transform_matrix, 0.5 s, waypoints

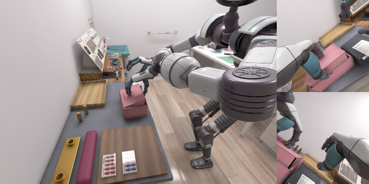R 700 -63 981, 74 24 -63, 58 26 78, 57, tips 21 19 153, 30 97 155, 6 95 155. L 673 118 916, 13 0 -99, -99 0 -13, 70, tips 22 -13 154, 30 -103 155, 6 -105 154. Base. Camera 696 833 1375, -4 -84 -54, -100 4 0
right matrix: -0.349 0.576 0.739 0.700 0.936 0.257 0.242 -0.063 -0.050 0.776 -0.628 0.981; gripper: 0.057; thumb: 0.021 0.019 0.153; index: 0.030 0.097 0.155; middle: 0.006 0.095 0.155
left matrix: 0.004 -0.992 0.126 0.673 -1.000 -0.004 0.003 0.118 -0.002 -0.126 -0.992 0.916; gripper: 0.070; thumb: 0.022 -0.013 0.154; index: 0.030 -0.103 0.155; middle: 0.006 -0.105 0.154
base: 0.000 0.000 0.000

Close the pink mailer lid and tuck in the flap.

right matrix: -0.203 0.653 0.730 0.620 0.979 0.135 0.151 -0.078 0.001 0.745 -0.667 0.930; gripper: 0.030; thumb: 0.021 0.030 0.153; index: 0.030 0.081 0.155; middle: 0.006 0.082 0.155
left matrix: 0.004 -0.993 -0.114 0.663 -1.000 -0.004 0.003 0.118 -0.004 0.114 -0.993 0.909; gripper: 0.083; thumb: 0.022 -0.007 0.153; index: 0.030 -0.112 0.155; middle: 0.006 -0.110 0.154
